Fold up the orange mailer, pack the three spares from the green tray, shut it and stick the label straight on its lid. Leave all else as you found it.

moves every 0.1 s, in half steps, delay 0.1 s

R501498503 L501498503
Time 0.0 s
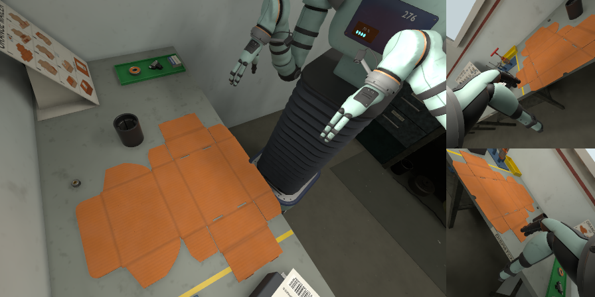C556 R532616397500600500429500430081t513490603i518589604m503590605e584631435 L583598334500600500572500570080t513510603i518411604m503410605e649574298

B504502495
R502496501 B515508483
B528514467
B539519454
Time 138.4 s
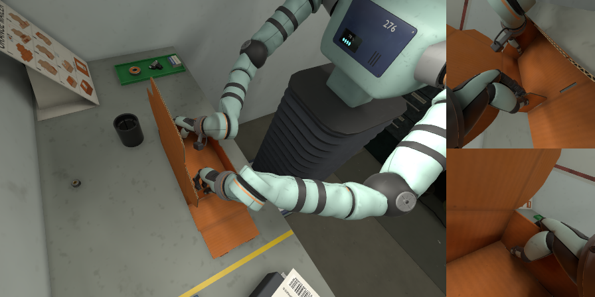C556 R476649354455589492430471565003t515531603i518549604m505544605e539603410 L504641306482598490569505427000t512466603i517458604m503455604e599598288

hold
hold
hold
hold
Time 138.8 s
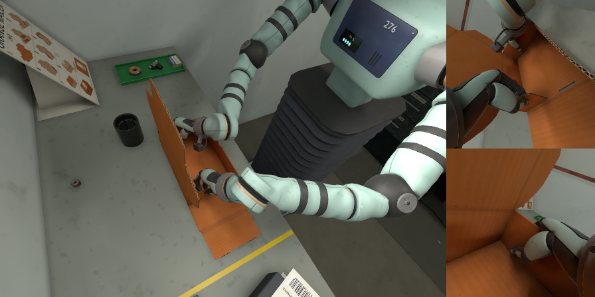C556 R476649353455589492430470565003t515531603i518549604m505544605e538603410 L504641304481598491569506428000t512466603i517459604m503454604e599598289

R500498504500500500500 L498498504500500500500
hold
R499498502t502530484i499483492m499490494
Rt500511496i499494498m499497498 L504506502
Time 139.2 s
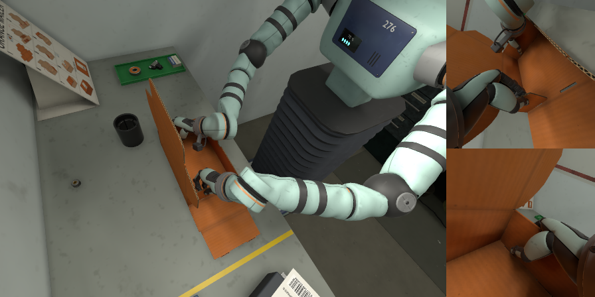C556 R476650353456590492429471565003t515531603i518549604m505544605e538603410 L504641305481598491569506428000t512466603i517458604m503454604e599598289

Rt500499500i500501500m500501500 L504512502
Rt500499500m502501500
Rt500499500i500501500m501502500
Rt500499500i500502500m501502500 Lt511466477i498524484
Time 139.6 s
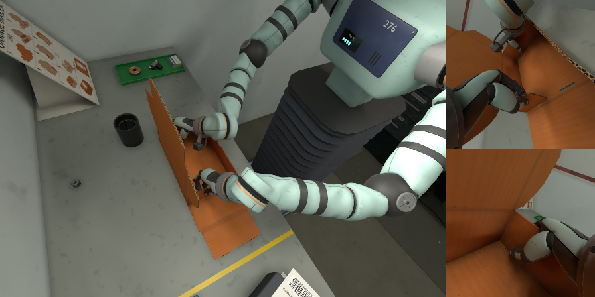C556 R476649353455589492430470565008t515528604i518551605m505545605e538603410 L504641305481598491569507428000t511466603i517459604m503454604e599598289

Rt500495499i500506500m501508500 L502510501
R501494503t499489499i500513500m500515500
R501486503t498484500i500517501m499519500
R500480500t498483501i500519501m498519500
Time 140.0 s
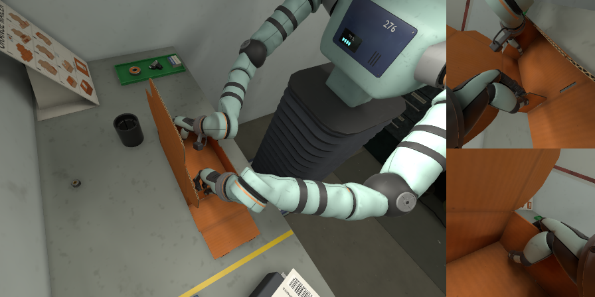C556 R476648354455589492430470565025t514520603i518560605m505556605e537603411 L504641305481598491569507428000t512466603i517458604m503455604e599598289

R500472500t499483501i500519500m499518500
R502452501t499483500i500516500m499518500
R502436501t500486500i500510499m499514500
R502428501500496500500i500505499
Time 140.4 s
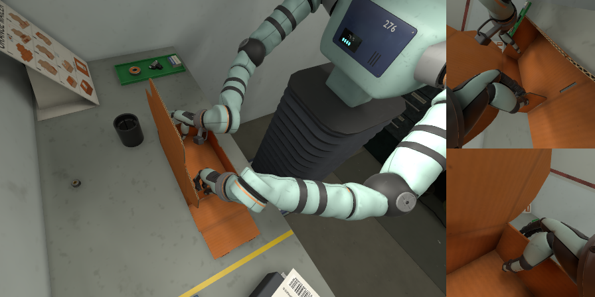C556 R476640354455589492430470565070t513499605i518584606m504580606e537604412 L504641305481598491569507428000t512466603i517458604m503455604e599598289

R503432499503490499500i499500500e482490516
R507452499508476497500i500501500
R512472497511462494500
R515486496512454493500
